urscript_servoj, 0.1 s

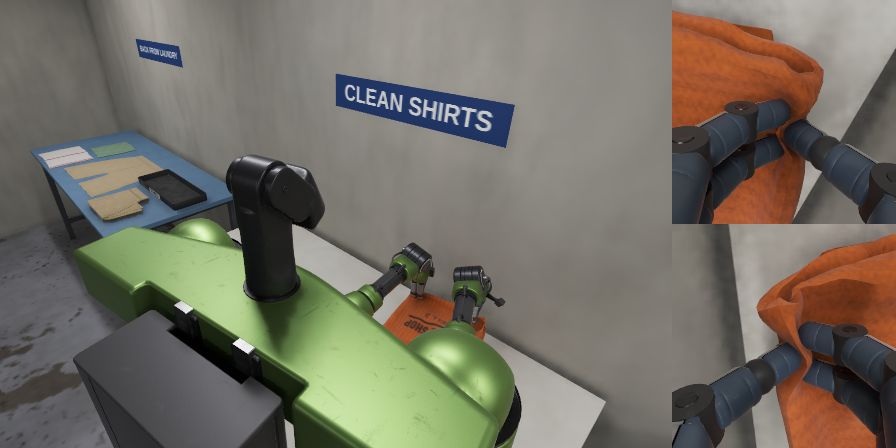R joints -14 50 47 -21 -50 -152, 830 -73 114, 18 -2 -98, -98 12 -18, 0, tips 0 1 142, 12 16 146, -12 16 145. L joints -10 47 53 -16 -54 -159, 820 119 115, 15 2 -99, 98 12 15, 0, tips 0 9 144, 12 -5 146, -12 -6 146. Torso joints 592. Base. Camera -230 -293 1017, 70 51 -50, 59 -81 -1
servoj([-0.2479, 0.8701, 0.8184, -0.3694, -0.8694, -2.6586]) # right
rq_move(255) # right
set_thumb([0.000, 0.001, 0.142]) # right
set_index([0.012, 0.016, 0.146]) # right
set_middle([-0.012, 0.016, 0.145]) # right
servoj([-0.1789, 0.8206, 0.9250, -0.2812, -0.9367, -2.7689]) # left
rq_move(255) # left
set_thumb([0.000, 0.009, 0.144]) # left
set_index([0.012, -0.005, 0.146]) # left
set_middle([-0.012, -0.006, 0.146]) # left
set_torso([0.592])
set_base([0.000, 0.000, 0.0000])

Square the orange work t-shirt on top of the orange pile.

servoj([-0.2467, 0.8736, 0.7996, -0.3742, -0.8520, -2.6513]) # right
set_thumb([0.000, 0.020, 0.130]) # right
set_index([0.012, -0.002, 0.138]) # right
set_middle([-0.012, -0.001, 0.138]) # right
servoj([-0.1789, 0.8195, 0.9125, -0.2871, -0.9165, -2.7618]) # left
set_thumb([0.000, -0.015, 0.130]) # left
set_index([0.012, 0.015, 0.135]) # left
set_middle([-0.012, 0.015, 0.135]) # left
